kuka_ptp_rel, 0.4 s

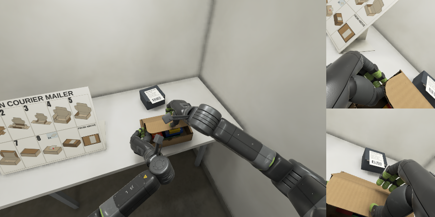R joints 33 34 -45 120 17 -72 58, 477 -88 177, 23 28 -93, 97 4 25, 38, tips 14 20 124, 21 73 125, 4 73 125, -13 74 121, -27 76 109. L joints 17 3 -57 92 -56 -86 157, 483 25 102, 90 -22 -37, -24 -97 0, 0, tips 15 -39 124, 21 -53 126, 3 -52 125, -12 -52 120, -26 -51 108. Torso joints 388. Base. Head -7 46. Camera 70 -11 661, 69 -8 -72, -12 -99 0

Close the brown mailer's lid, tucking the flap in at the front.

R: PTP_REL {A1 -0.53, A2 0.02, A3 -0.10, A4 -0.35, A5 -0.45, A6 0.71, A7 0.00}
R: GRIP(37.4)
